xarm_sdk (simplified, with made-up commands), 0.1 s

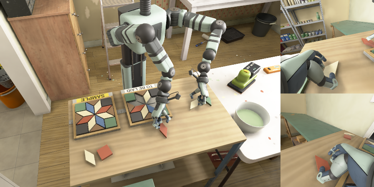R 604 -262 38, 61 4 -79, 6 -100 0, 28, tips 13 12 91, 13 67 92, 5 37 62, -8 34 55. L 573 -16 28, -4 -62 -79, -100 6 0, 27, tips 13 -12 91, 13 -67 91, 5 -37 62, -8 -34 55. Base. Camera 1001 -658 874, -57 37 -73, 55 83 -1
right.set_servo_cartesian([604.4, -262.4, 37.8, -179.9, -37.8, 3.6])
right.set_gripper_position(292)
right.move_thumb(12.8, 11.7, 90.9)
right.move_index(13.0, 66.9, 91.6)
right.move_middle(5.4, 36.9, 61.8)
right.move_ring(-8.4, 33.5, 55.0)
left.set_servo_cartesian([572.7, -15.8, 28.2, 179.8, -38.1, -93.1])
left.set_gripper_position(287)
left.move_thumb(13.2, -11.8, 90.8)
left.move_index(13.1, -66.6, 91.1)
left.move_middle(5.5, -36.6, 62.0)
left.move_ring(-8.3, -34.0, 55.4)
base.move(0.0, 0.0, 0.0)

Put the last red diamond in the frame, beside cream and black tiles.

right.set_servo_cartesian([609.0, -263.0, 30.0, -179.9, -38.1, 1.8])
right.set_gripper_position(291)
right.move_thumb(12.6, 11.7, 90.9)
right.move_index(12.8, 67.3, 91.5)
right.move_middle(5.4, 37.0, 61.1)
right.move_ring(-8.4, 33.7, 54.3)
left.set_servo_cartesian([572.2, -15.6, 28.4, 179.9, -38.2, -93.2])
left.set_gripper_position(291)
left.move_thumb(13.2, -12.0, 90.9)
left.move_index(13.0, -66.7, 91.9)
left.move_middle(5.5, -36.6, 62.1)
left.move_ring(-8.2, -34.0, 55.5)
